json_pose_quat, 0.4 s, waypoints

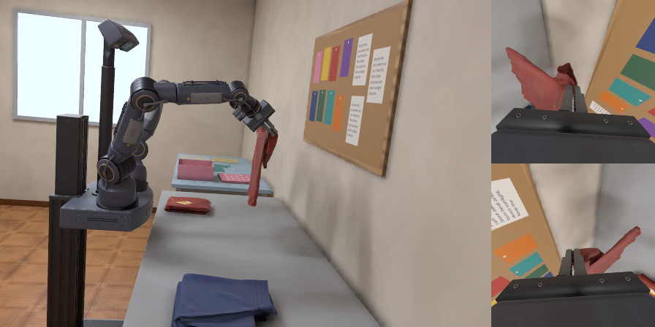R 635 -225 517, 69 42 -58, -64 0 -77, 4. L 634 225 516, 70 -42 -58, 64 0 77, 3. Base. Camera 361 -1756 642, 12 98 -16, 99 -10 10
{"right": {"position": [0.635, -0.225, 0.517], "rotation": [0.430, -0.692, 0.560, -0.152], "gripper": 0.004}, "left": {"position": [0.634, 0.225, 0.516], "rotation": [0.431, 0.689, 0.563, 0.153], "gripper": 0.003}, "base": [0.000, 0.000, 0.000]}

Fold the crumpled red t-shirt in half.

{"right": {"position": [0.657, -0.225, 0.509], "rotation": [0.434, -0.688, 0.557, -0.164], "gripper": 0.000}, "left": {"position": [0.658, 0.225, 0.508], "rotation": [0.434, 0.686, 0.561, 0.162], "gripper": 0.000}}
